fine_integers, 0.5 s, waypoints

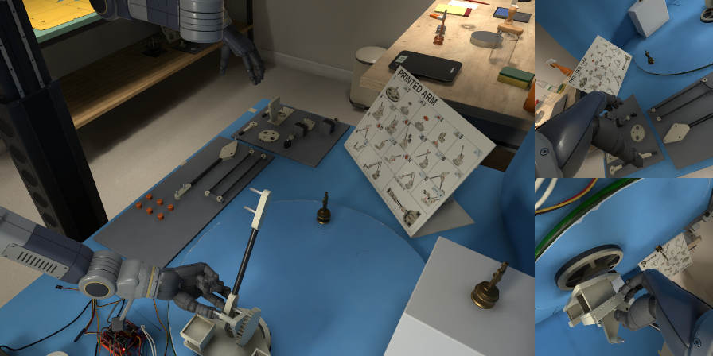R 660 -201 114, 100 -3 -3, 1 88 -48, 16, tips 14 27 125, 25 58 125, 6 59 125, -10 43 55, -22 42 50. L 316 392 252, 0 0 -100, -100 0 0, 96, tips 15 12 123, 21 -106 124, 4 -106 125, -13 -107 122, -28 -104 102. Base. Camera 951 -543 816, -38 66 -65, 87 50 -1
65985,-20102,11427,-3807,15745,-4116,1602,1427,2730,12467,2479,5787,12510,589,5878,12536,-1015,4259,5545,-2205,4197,5037,31629,39247,25200,-22186,22189,10,9600,1503,1198,12309,2111,-10565,12424,399,-10619,12530,-1256,-10691,12154,-2815,-10437,10222,0,0,0

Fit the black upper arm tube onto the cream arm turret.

66342,-20118,11448,-3814,15733,-4145,159,1801,5741,11356,2080,4391,12011,515,4358,11804,-1000,4165,5651,-2143,4148,5084,31664,39318,25164,-22210,22234,70,9600,1502,1196,12309,2112,-10563,12425,399,-10616,12531,-1257,-10692,12154,-2816,-10435,10223,-10,11,-2
